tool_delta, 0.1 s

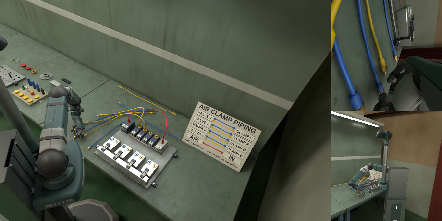R -502 1140 873, -39 79 -48, 78 0 -63, 15, tips 17 26 106, 17 69 108, 7 43 74. Base. Camera 1156, 6 70 72, 100 -9 0

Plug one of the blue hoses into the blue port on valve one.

R510500512500500500501t500500500i500500500m500500500
